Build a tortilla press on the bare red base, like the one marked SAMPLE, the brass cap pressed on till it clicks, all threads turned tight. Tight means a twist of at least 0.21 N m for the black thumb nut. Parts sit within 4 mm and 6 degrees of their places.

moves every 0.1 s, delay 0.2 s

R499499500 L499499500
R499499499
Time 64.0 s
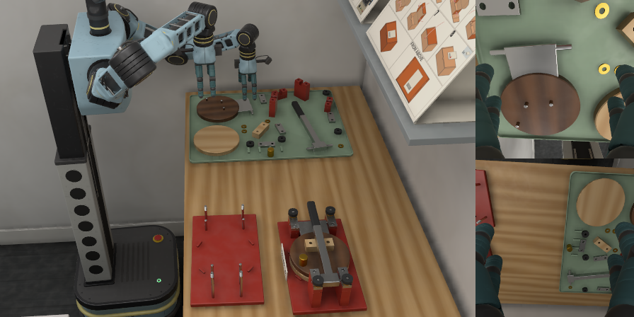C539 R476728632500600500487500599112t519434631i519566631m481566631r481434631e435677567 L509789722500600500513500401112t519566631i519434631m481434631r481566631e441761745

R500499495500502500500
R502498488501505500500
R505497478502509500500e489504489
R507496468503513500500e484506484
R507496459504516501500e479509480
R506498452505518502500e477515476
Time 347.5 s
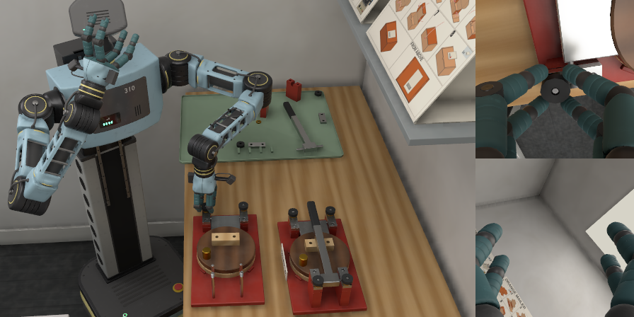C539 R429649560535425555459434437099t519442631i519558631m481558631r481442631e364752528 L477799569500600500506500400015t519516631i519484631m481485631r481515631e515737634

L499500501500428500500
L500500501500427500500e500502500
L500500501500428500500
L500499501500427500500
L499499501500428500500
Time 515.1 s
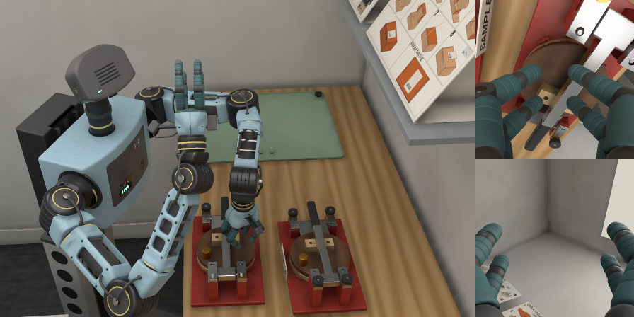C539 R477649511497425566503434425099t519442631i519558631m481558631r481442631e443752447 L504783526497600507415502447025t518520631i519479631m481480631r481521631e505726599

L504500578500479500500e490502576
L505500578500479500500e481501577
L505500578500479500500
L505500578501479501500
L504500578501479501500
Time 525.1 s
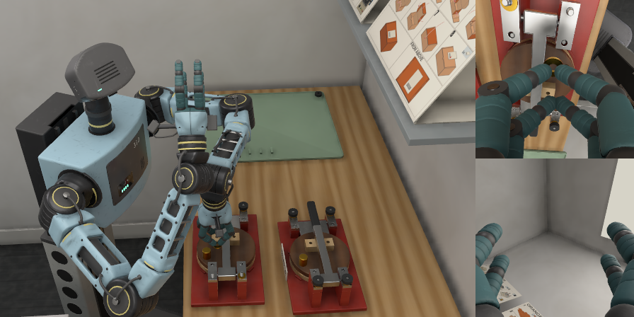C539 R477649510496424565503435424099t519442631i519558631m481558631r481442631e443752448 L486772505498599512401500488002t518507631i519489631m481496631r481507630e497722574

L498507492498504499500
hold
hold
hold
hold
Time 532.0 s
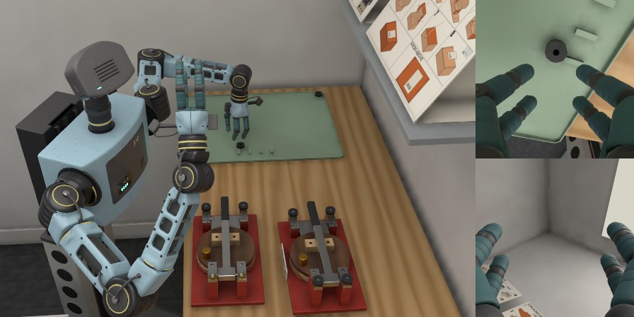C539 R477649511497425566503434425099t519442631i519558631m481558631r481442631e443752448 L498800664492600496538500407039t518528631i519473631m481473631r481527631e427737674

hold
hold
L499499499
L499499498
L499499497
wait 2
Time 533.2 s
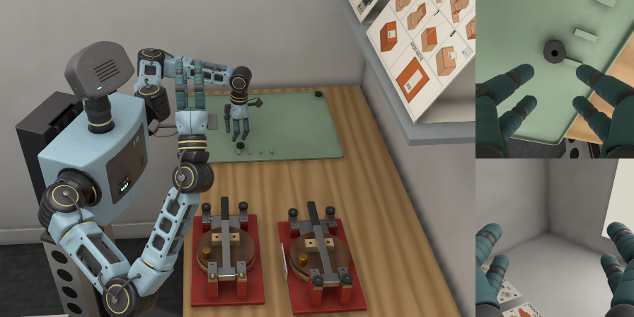C539 R477649511497425566503434425099t519442631i519558631m481558631r481442631e443752448 L498803664492600496538500407039t518528631i519473631m481473631r481527631e427737674

L498522500
L498516499t500494500i500505500m500506500r500495500
hold
L499503499t500494500i500505500m500506500r500495500
Lt500494500i500505500m500506500r500495500
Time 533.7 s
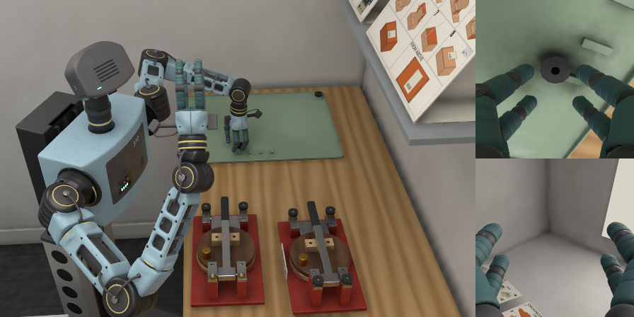C539 R477649511497425566503434425099t519442631i519558631m481558631r481442631e443752448 L498813664492600497538500407034t518525631i519475631m481475631r481526631e429738674

Lt500494500i500505500m500506500r500495500
Lt500499500i500501500m500506500r500495500
Lm500506499r500495500
Li500501499m500506499r500495500
Lt500500499m500506500r500495500
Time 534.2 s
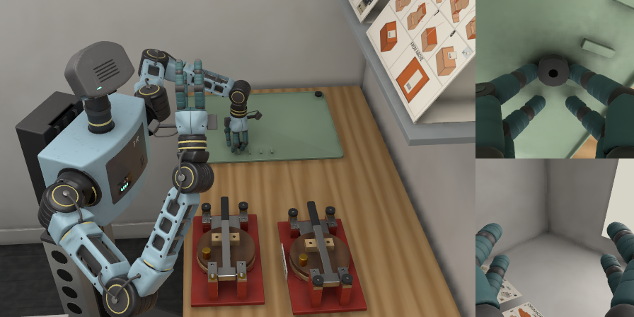C539 R477649511497425566503434425099t519442631i519558631m481558631r481442631e443752448 L498814664493600497538500407028t518520632i519477632m481484631r481518631e429738674

Lr500495500
Lm500504500r500495500
Lm500505500r500495500
Lm500505500r500495500
Lm500504500r500495500
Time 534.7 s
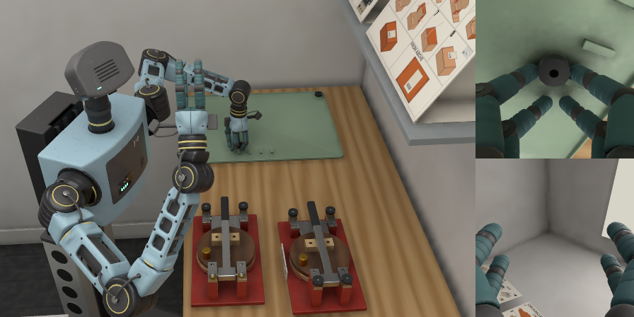C539 R477649511497425566503434425099t519442631i519558631m481558631r481442631e443752448 L498814664493600497538500407028t518521631i519477631m481491631r481511631e429738674

Lr500495500
Lt500492498i500512497m500511495r500489495
Lt500487495i500520493m500519489r500482490
Lt500490497i500516495m500515492r500486492
Lt500490497i500516495m500516492
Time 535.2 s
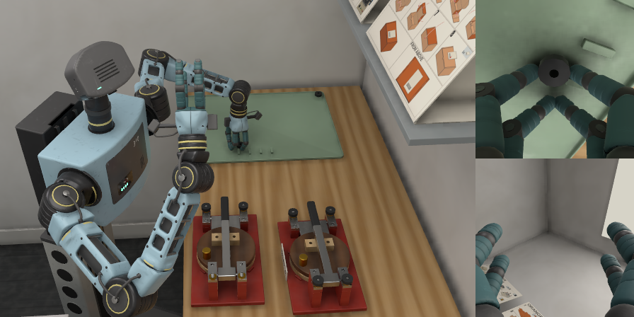C539 R477649511497425566503434425099t519442631i519558631m481558631r481442631e443752448 L498814664493600497538500407025t518519631i519479631m481495631r481506631e429738674

L499494499500501500500m500515492
L499486496r500486493
L499474486500503500500
L499463476500506500500e498500500
L499452466500508500500t500489497i500518494m500517491r500484492e502502500
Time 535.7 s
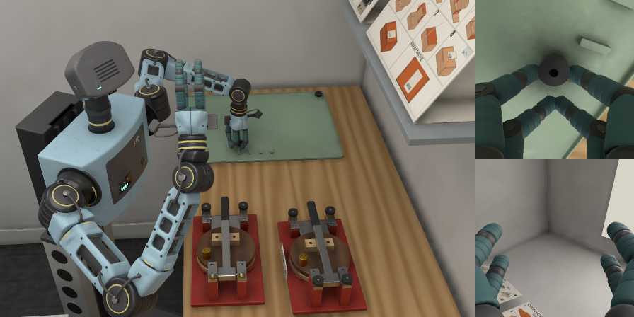C539 R477649511497425566503434425099t519442631i519558631m481558631r481442631e443752448 L498810662493600497536500407024t518519630i519479631m481495631r481506631e428737674

L499444461500509500500t500487496i500521492m500520489r500481490
L499440458500510500500t500485494i500524490m500523486r500478487
L499439456499511500500t500483493i500527488m500525484r500475485
L499440454499511500500t500481492i500530485m500528481r500473482
L499444451499512500500t500480491i500533483m500530478r500470479
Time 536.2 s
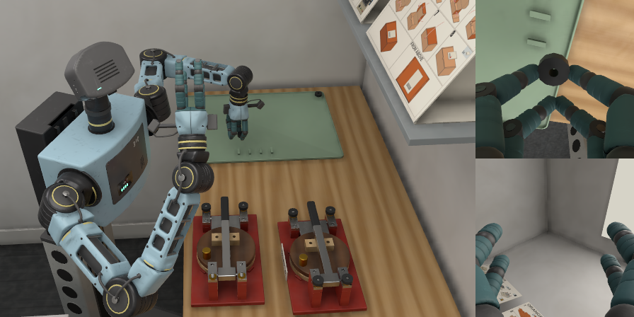C539 R477649511497425566503434425099t519442631i519558631m481558631r481442631e443752448 L499786646493600499523500403023t518518630i519479631m481496631r481506631e431737674

L499452445500513500500
L499462438500515500500m500530479
L499474431500517500500
L499485427499518501500
L499493425499518501500
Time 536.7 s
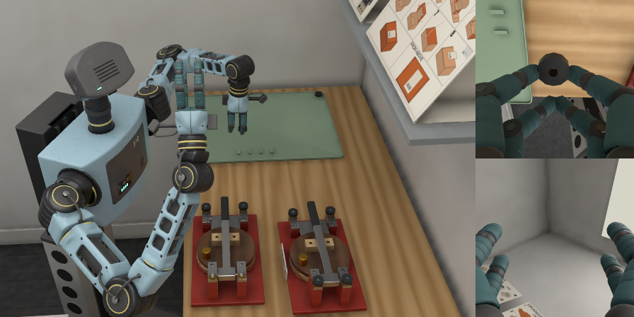C539 R477649511497425566503434425099t519442631i519558631m481558631r481442631e443752448 L499766621494600501503501400022t518517630i519480631m481496631r481506630e451733673

L499498424499518500500
L498499424499518500500
L498500423499518500500e565487450
L498500423499518500500e559484443
L499499423499518500500e553486436
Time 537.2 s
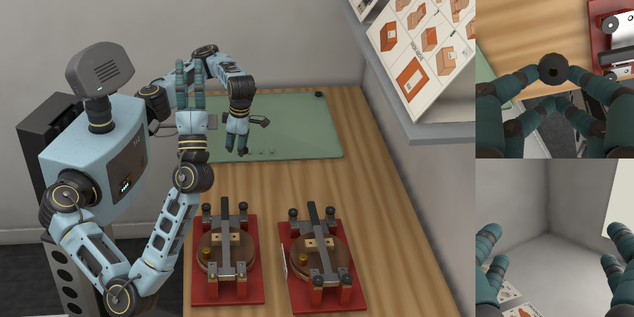C539 R477649511497424565503434425099t519442631i519558631m481558631r481442631e443752448 L500765589494600503475501403022t518517630i519480631m481496631r481506630e481727658

L499499424499518500500e545488432
L499500424499518500500
L499500424499518500500
L498500424499518500500
L498501424499519500500
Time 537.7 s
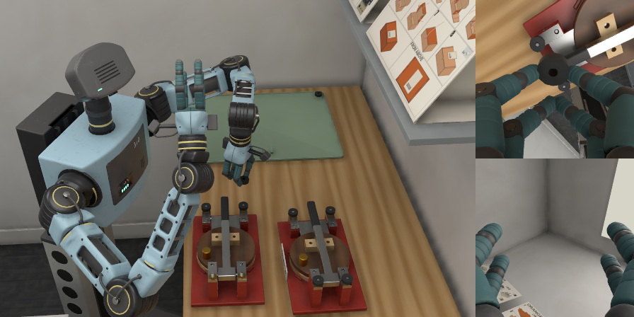C539 R477649511497424565503434425099t519442631i519558631m481558631r481442631e443752448 L501765555494600505450501413022t518517630i519480631m481496631r481506630e501722628

L498503424498519500500
L499505425498518500500e498496425
L499506425499518500500e491499427
L500507426499518499500e484501426
L499509429499517499500e477503427
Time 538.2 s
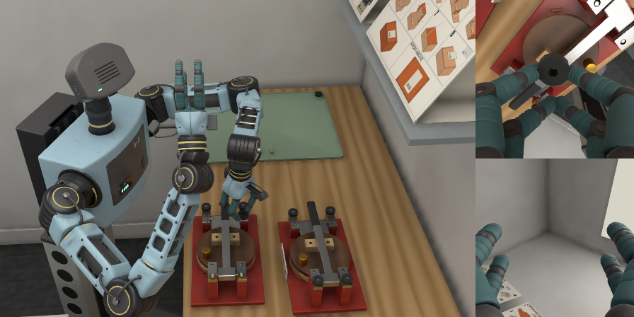C539 R477649510497424565503435424099t519442631i519558631m481558631r481442631e443752448 L501766522494600507428500431022t518517630i519480631m481496631r481506630e504720595

L499514444499514499500
L499518462499510499500
L499514481
L500508494498502499500
Lt501483494i499530486m500527482r500473483
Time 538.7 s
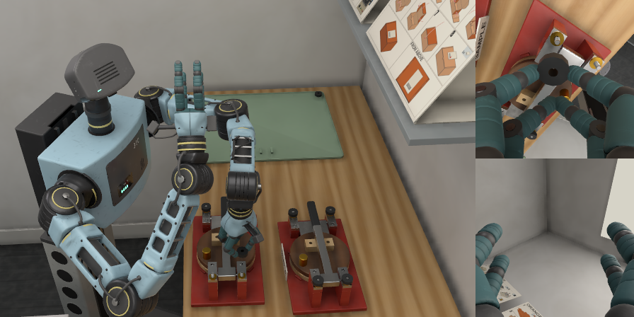C539 R477649510496424565503435424099t519442631i519558631m481558631r481442631e443752448 L501772500495600508416500446022t518517630i519480631m481496631r481506630e496723572

Lt501489497i499521492m500519489r500482490
Lt500493498i499516494m500514492r500486493
hold
Lt500491497
hold
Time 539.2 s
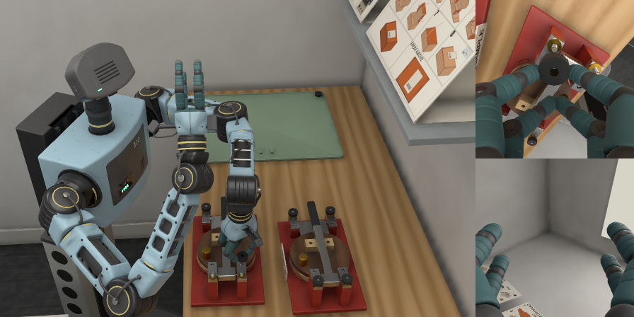C539 R477649510497424565503434425099t519442631i519558631m481558631r481442631e443752447 L501773499496600507416500446023t518519631i519480631m481496631r481506631e496723572

L499500503
hold
hold
hold
L499511502
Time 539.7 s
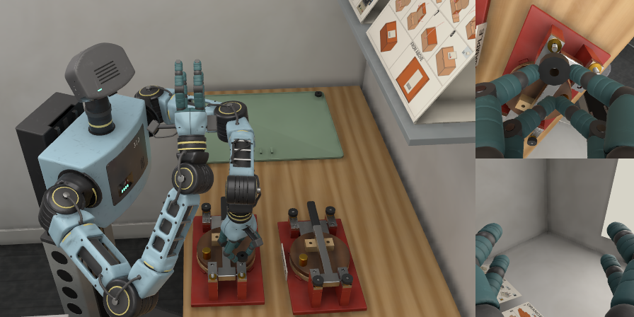C539 R477649510497424565503434425099t519442631i519558631m481558631r481442631e443752447 L501773500496600507416500446023t519519631i519480631m481496631r481506631e496723572

L498523503
L498529503
L498528503
L499522502
L499516502
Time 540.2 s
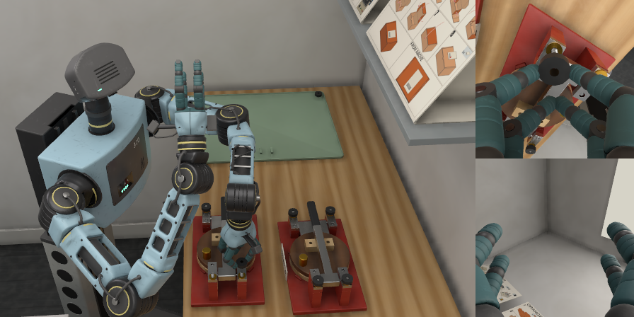C539 R477649510497424565503434425099t519442631i519558631m481558631r481442631e443752447 L501782500496600507416500446023t519519631i519480631m481496631r481506631e497728573

L499511502
L499510502
hold
hold
hold
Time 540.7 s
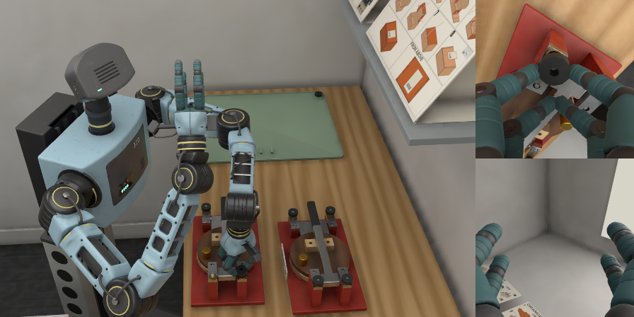C539 R477649510497424565503434425099t519442631i519558631m481558631r481442631e443752447 L501788500496600507416500446023t519519631i519480630m481496631r481506631e498731573

L499499501i500515495
hold
L500499501500504500500i500516495m500515492
L503500503500523500500t500490497i500516494
L507500504500546500500e499496498
L510500503500561500500
L511499502500567500500t500489496i500518493m500517490r500483491
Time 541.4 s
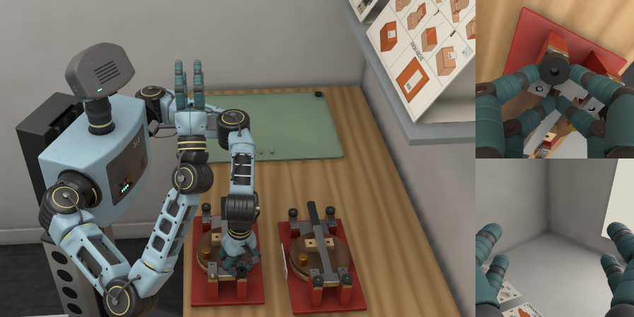C539 R477649510497425565503434425099t519442631i519558631m481558631r481442631e443752447 L502788501498600508405500468023t519519631i519480631m481496631r481506631e497730573

L511499499500569500500t500487495i500521491m500520488r500480489
L510500497500569500500t500484494i500525490m500523486r500477487e500499498
L509499494500569500500t500482493i500528487m500526483r500474484e499499499
L507499493500569500500t500480492i500530485m500529480r500472481e499499499
L505500491500569500500t500478490i500533482m500531477r500469478e498499497
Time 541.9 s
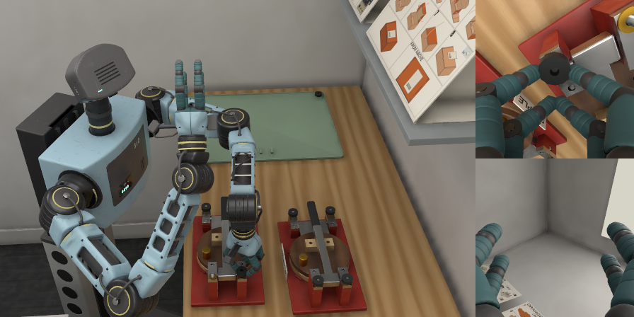C539 R477649510497424565503435425099t519442631i519558631m481558631r481442631e443752448 L508788500505600506424500565022t519519630i519481630m481496631r481506631e497730573

L503499490500569500500
L500499489500569500500
L497499489500569500500
L494499490499569500500e499501497
L492499491499569500500
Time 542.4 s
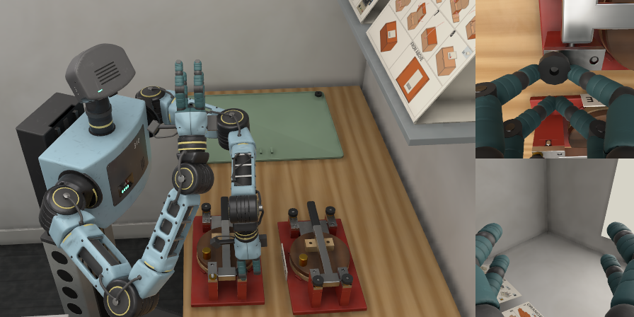C539 R477649510497424565503434425099t519442631i519558631m481558631r481442631e443752447 L509788495508600499519500598021t519518630i519481630m481496630r481506630e497730572

L490499493500569500500
L489499495500569500500
L488499497500569500500e500505499
L487499499500569500500e500504499
L487499502500569500500e500502499
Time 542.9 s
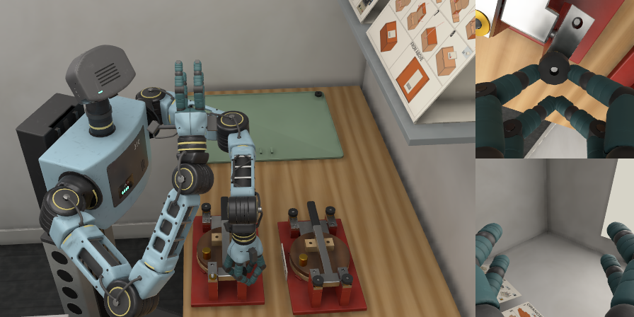C539 R477649510497424565503435424099t519442631i519558631m481558631r481442631e443752447 L506788490503600492595500532021t519518630i519481630m481496630r481506630e497732571

L487499505500569500500t500484493i501526488m500524484r500476485e500502499
L488499507500569501500t500494498i500509497m500509496r500491496e500502500
L489499509500569501500t500501500i500499500m500499500r500501500e500502500
L491499511500569500500t500503500i500497500m500497500r500503500e500502501
L494499511500561500500t500504500i500496500m500495500r500505500
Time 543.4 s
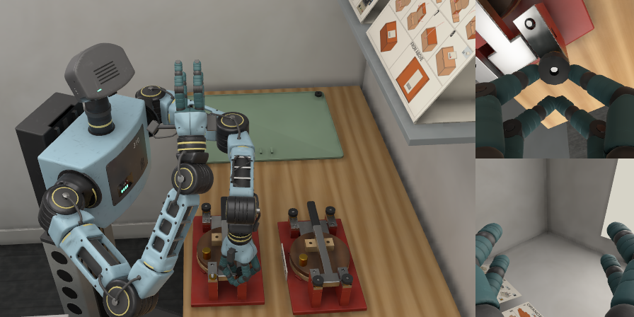C539 R477649510497424565503434425099t519442631i519558631m481558631r481442631e443752447 L500788491494600494575500434024t519519630i519479631m481495631r481507631e497732572

L499499506500521500500t500511500i500489500m500480500r500518500
L503499500500475500500i500491500
L506499495500443500500t500504500i500497500m500485500e500499500
L507499495500431500500t500498501i500503501r500506500e500497500
L508500497501428499500e500496500
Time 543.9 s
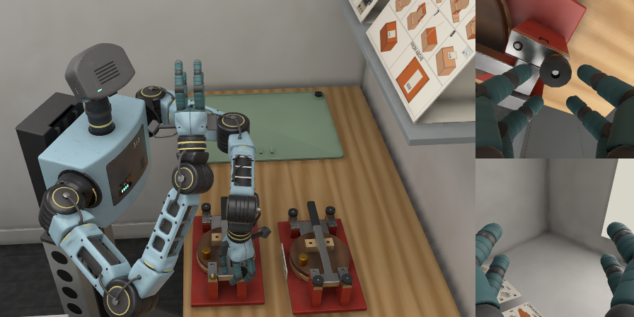C539 R477649510497424565503434425099t519442631i519558631m481558631r481442631e443752447 L500788493494600495564500423044t519530630i519470631m481476631r481524631e497733572

L509500501501428499500i500502500e500496500
L508500505502428500500t500499500r500501500e500495499
L506500508503428500500t500494500i500507500m500505500r500495500
L503500509504427501500i500511500
L500499509504427502500t500494500i500505500m500505500r500495500
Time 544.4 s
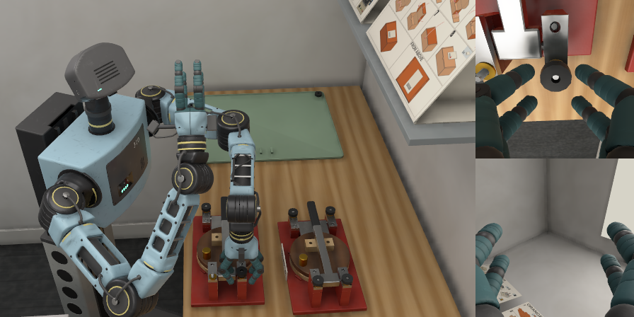C539 R477649510497424565503434425099t519442631i519558631m481558631r481442631e443752447 L504788493501600495597500522035t519526631i519474631m481474631r481525631e497731572

L498499508503427503500t500494500i500506500m500505500r500495500
L497499506502428502500m500505500r500495500e499500500
L497499504501428501500t500497499i500505499m500504499r500496499e499497499
L498499503500428501500t500492497i500512496m500512496r500489496e500497500
L498499502500428500500t500499500i500501500m500502500r500498500
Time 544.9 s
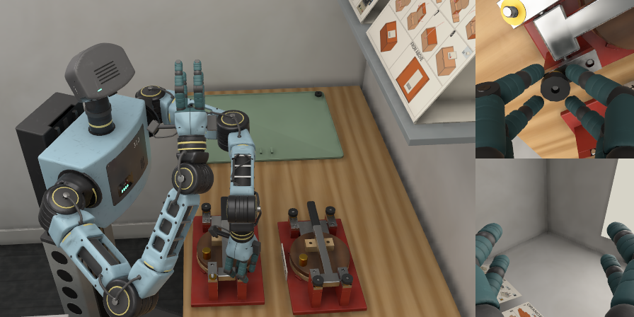C539 R477649510497424565503434425099t519442631i519558631m481558631r481442631e443752447 L504788496501600500523500597018t519517631i519484631m481482631r481518631e497731572

L499500502500427500500i500497501
L500500501500427500500e499500500
L500500501499427500500r500502501
L499499501499428500500
L499499502500428500500e500498501
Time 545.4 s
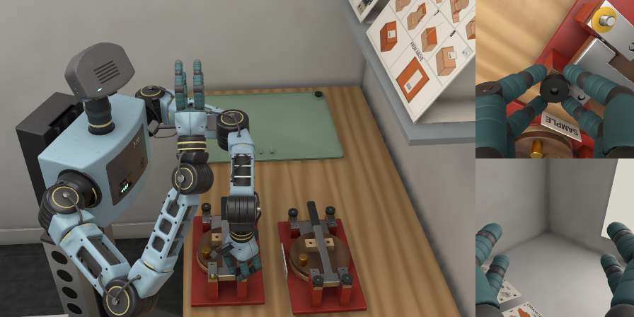C539 R477649510497424565503434425099t519442631i519558631m481558631r481442631e443752447 L504788496500600500423500564016t519516631i519484631m481484631r481515631e497730572

L499499502500428500500
L499499502500428500500
Re501500500 L499500501500427499500e499498499
L499499501500427500500t500495500i500505500m500505500r500495500
L499499501500427500500
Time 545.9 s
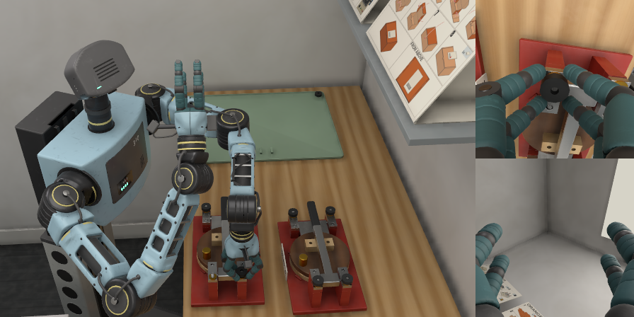C539 R477649510497424565503434425099t519442631i519558631m481558631r481442631e442752448 L504788496500600500408500460016t519516631i519484631m481484631r481516631e497730572

L499499502500432500500t500499500i500501500m500501500r500499500e499496498
L499500502500452500500t500495498i500508497m500508497r500492497
Lt500491496i500514494m500514494r500486494
L500499502500492500500
Lt500492497m500510496r500491496
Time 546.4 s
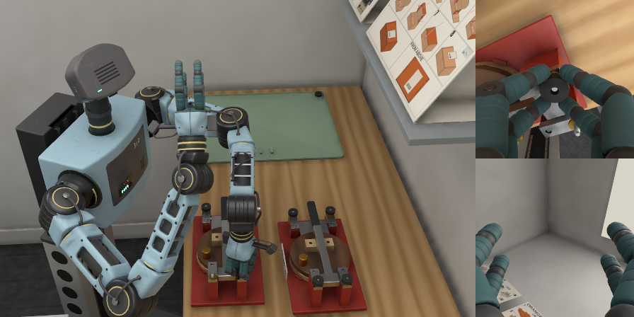C539 R477649510497425565503434425099t519442631i519558631m481558631r481442631e443752447 L504788496500600500470500405005t519511630i519490630m481491630r481508630e497728572

Lt500495498i500508497m500506498r500494497
L499498501500504500500t500498500i500504499m500502499r500497499
L499498501500525500500t499500500i500502499m500501499r500498499
L499499501500548500500i500502499m500501500r500498500
L499499501500564500500t499500500i500501499m500501500r500499500
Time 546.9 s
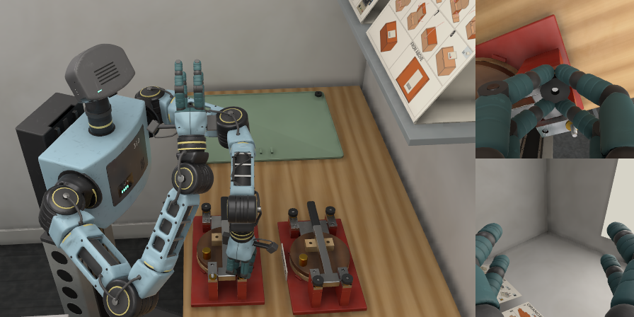C539 R477649510497424565503434425099t519442631i519558631m481558631r481442631e443752447 L504788496500600500463500407001t519508630i519491630m481492629r481508630e497729572

L499499501499570500500m500501500e500500500
L499499501499572500500
L499499502499573500500
L499499501500573500500m500500499
L499499501500572500500t500501500i500501500r500501500e499501498
